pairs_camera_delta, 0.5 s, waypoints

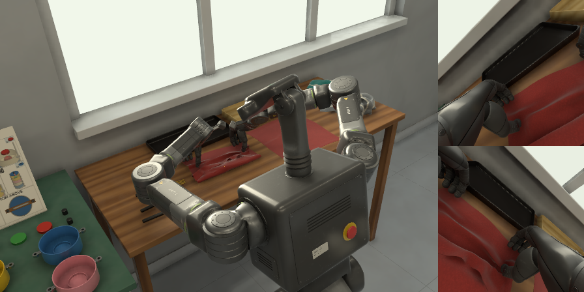R 81 0 1668, 5 83 56, -56 -44 70, 39, tips 15 20 124, 21 74 126, 4 74 125, -13 75 122, -28 77 110. L -98 57 1602, 6 83 56, 56 44 -70, 43, tips 14 -18 124, 21 -76 125, 4 -76 125, -13 -76 122, -28 -79 109. Base. Camera 937, -6 -83 -55

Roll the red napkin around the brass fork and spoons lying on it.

R: position x=+1 y=+2 z=+1 grip=-9 thumb thumb_x=+0 thumb_y=+6 thumb_z=-1 index index_x=+0 index_y=-4 index_z=-1 middle middle_x=+0 middle_y=-2 middle_z=-1 ring ring_x=+0 ring_y=-6 ring_z=+0 little little_x=+0 little_y=-7 little_z=+0 | L: position x=+0 y=+2 z=+0 rotation rx=+0.0 ry=-0.1 rz=+0.0 grip=-9 thumb thumb_x=+1 thumb_y=-7 thumb_z=+0 index index_x=+0 index_y=+3 index_z=+0 middle middle_x=+0 middle_y=+2 middle_z=+0 ring ring_x=+0 ring_y=+6 ring_z=+0 little little_x=+0 little_y=+6 little_z=+0 | base forward=+0 left=+0 turn_left=+0.0
